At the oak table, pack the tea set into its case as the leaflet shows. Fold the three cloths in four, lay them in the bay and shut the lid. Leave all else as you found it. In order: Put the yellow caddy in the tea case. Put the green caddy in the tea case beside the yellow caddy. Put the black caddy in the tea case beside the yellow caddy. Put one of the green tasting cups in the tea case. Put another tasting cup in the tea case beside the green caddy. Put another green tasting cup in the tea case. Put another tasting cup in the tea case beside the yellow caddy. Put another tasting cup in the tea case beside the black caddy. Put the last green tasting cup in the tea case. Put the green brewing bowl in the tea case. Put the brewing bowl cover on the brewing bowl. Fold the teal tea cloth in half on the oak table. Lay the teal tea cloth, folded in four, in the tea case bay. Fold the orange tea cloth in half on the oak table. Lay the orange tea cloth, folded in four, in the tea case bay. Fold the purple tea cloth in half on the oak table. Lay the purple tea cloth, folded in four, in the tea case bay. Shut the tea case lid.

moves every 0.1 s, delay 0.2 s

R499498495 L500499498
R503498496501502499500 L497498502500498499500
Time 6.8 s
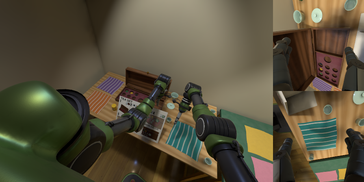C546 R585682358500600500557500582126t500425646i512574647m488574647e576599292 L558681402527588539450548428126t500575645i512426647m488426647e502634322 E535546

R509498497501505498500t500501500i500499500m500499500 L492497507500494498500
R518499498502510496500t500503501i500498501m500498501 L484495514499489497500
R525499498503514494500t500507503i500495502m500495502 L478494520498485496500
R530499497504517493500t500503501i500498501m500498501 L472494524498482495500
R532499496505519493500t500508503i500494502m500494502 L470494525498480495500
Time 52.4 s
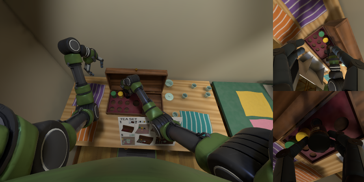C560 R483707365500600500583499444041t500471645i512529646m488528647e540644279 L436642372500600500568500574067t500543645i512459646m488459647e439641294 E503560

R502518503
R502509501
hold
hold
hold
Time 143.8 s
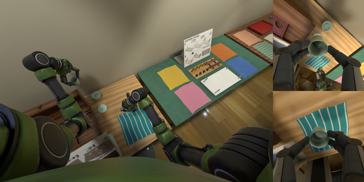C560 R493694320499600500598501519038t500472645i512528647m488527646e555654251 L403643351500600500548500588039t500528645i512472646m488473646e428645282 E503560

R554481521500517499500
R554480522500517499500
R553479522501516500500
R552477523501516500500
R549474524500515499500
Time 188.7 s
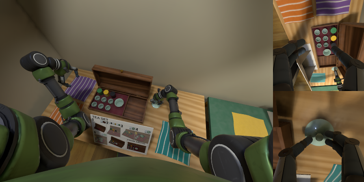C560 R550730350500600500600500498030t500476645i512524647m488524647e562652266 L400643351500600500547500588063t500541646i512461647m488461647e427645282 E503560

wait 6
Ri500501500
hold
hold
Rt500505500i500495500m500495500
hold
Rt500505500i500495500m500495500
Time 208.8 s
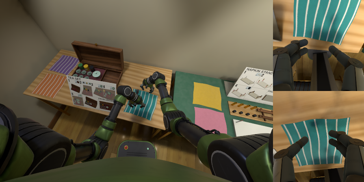C560 R527718375500600500594500467050t500466645i512533646m488533646e555644286 L506704330504600502597497477051t500534645i512467647m488467647e453655253 E503560

R496525498 L504550498499506502500
R497521499 L503541499
R498515499 L501529499500501500500
R498510499 L500520499500501500500
R499507499 L500513499
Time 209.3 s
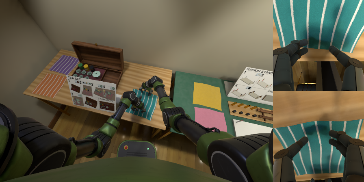C560 R526730375500600500594500467050t500466645i512533646m488533646e553641290 L508728330500600500594500467051t500534645i512467647m488467647e456654259 E503560

R500507498 L500510499
R500506499 L500507499
R500505499 L500506499
R500503499 L500504499
R500503499 L500503499
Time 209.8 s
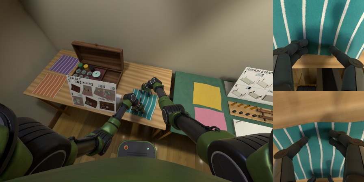C560 R525735375500600500594500467050t500466645i512533646m488533646e553639293 L508735330500600500594500466051t500534645i512467647m488467647e457653261 E503560

hold
hold
hold
hold
Rt500506499i500496500m500496500 Lt500495500i500504500m500504500
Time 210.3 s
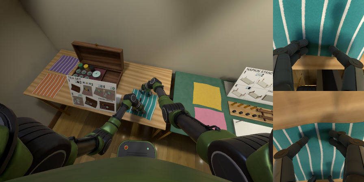C560 R525736376500600500594500467050t500466645i512533646m488533646e553638295 L508736330500600500594500466051t500534645i512467646m488467646e457653262 E503560

Rt500512498i500491499m500491499 Lt500498500i500502500m500502500
Rt500516496i500488498m500488498 Lt500494499i500505499m500505499
Rt500514496i500488497m500488497 Lt500499500i500503500m500503500
Rt500508498i500492499m500491499 Lt500494499i500504500m500504500
Rt500489503i500507502m500506502 Lt500488497i500509499m500509499
Rt500487504i500509503 Lt500484496i500512498m500512498
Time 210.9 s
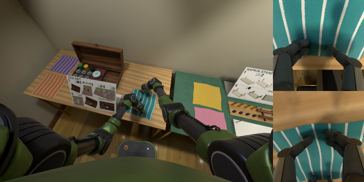C560 R525736376500600500594500467025t500481642i512523645m488523645e553638295 L508736330500600500594500466043t500530645i512470646m488470646e457653261 E503560

Ri500510502m500510502 Lt500490498i500509499m500509499
Ri500507501m500507501 Lt500498501i500504500m500504500
Rt500497501i500506501m500506501 Li500501501
R500499499i500506501 Lm500500501
Rm500505501 Lt500500501
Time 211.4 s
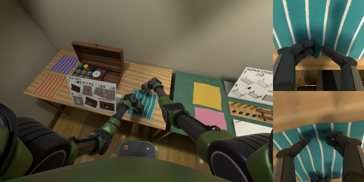C560 R525736376500600500594500467038t500472645i512527646m488527646e553638295 L508736330500600500594500466020t500517643i512480645m488480645e457653261 E503560

Rt500497500i500505501 Li500501500m500501500
Rt500497500m500503501 Lt500498500i500502500
Rt500499500i500502501m500502501 Lm500502500
Rm500501501 Lt500499500
Rt500501500i500500501 Lt500500501m500500501
Rt500500499i500501500m500501500 Lt500501501i500500501
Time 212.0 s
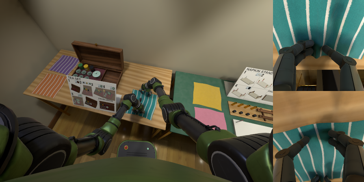C560 R525736376500600500594500467046t500469646i512532647m488532647e553638295 L508736330500600500594500466019t500517644i512481645m488481645e457653261 E503560

Rt500500499i500501500
R500502499t500502500i500498499m500498499 L500501499t500501501
Rt500504501i500494500m500494500 L500502499t500497501i500504501m500503501
hold
Rt500505500i500495500m500495500 Lt500496500i500504500m500504500
Rt500505500i500494500m500494500 Lt500495500i500505500m500505500
R501502498t500506500i500494500m500494500 Li500505500m500505500
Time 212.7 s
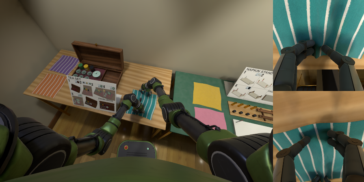C560 R525736376500600500594500467039t500472646i512528647m488528647e552638296 L508736330500600500594500466015t500515645i512483647m488483647e457653262 E503560

Rt500505500 Lt500496500i500505500
Rt500505500i500495500m500494500 Lt500496500i500505500m500504500
Rt500505500i500494500m500495500 Lt500496500i500505500m500504500
Rt500505500m500495500 Lt500496500i500505500m500504500
Rt500505500i500495500m500495500 Lt500496500i500505500m500504500
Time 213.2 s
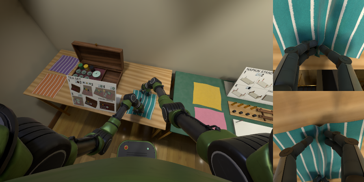C560 R525736376500600500594500467026t500479646i512521647m488521647e553638296 L509736330500600500594500466004t500509645i512489646m488488646e457653262 E503560

Rt500505500i500495500m500495500 Lt500501500i500505500m500505500
Rt500505500i500495500m500495500 Li500506500m500505500
Rt500505500i500495500m500495500 Li500501500m500506500
Rt500505500i500495500m500495500 Lm500506500
Rt500505500i500495500m500495500 Lm500506500
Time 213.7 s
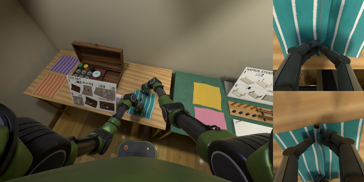C560 R525736376500600500594500467012t500486645i512514647m488515647e553638296 L508736331500600500594500466000t500509646i512494647m488492647e457653262 E503560

Rt500504500i500495500m500495500 Lt500493497i500507497m500506497
Rt500504500i500495500m500495500 Lt500483491i500515493m500512493
Rt500504500i500495500m500495500 Lt500474485i500522489m500519489
Rt500501500i500494500m500495500 Lt500474485i500521489m500520489
R500502498i500496500m500494500
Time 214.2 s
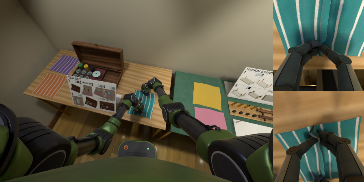C560 R525736376500600500594500467000t500491645i512508647m488508647e553638296 L509736331500600500594500466000t500510645i512495647m488495647e457653262 E503560

Rt500500499i500499499m500493499
Rt500505498i500496498m500496498
Rt500515493i500488494m500490494
Rt500524488i500481491m500483491
Rt500528484i500477488m500479488
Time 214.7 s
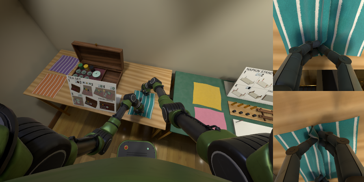C560 R525736376500600500594500467000t500490646i512507647m488505647e553638296 L508736331500600500594500466000t500509645i512496646m488496646e457653262 E503560

hold
hold
Rm500479489
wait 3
R500499499 L499499498
R500495499 L499496498
R500491499 L499491499
R500486499 L500487499
R500482499 L500483499
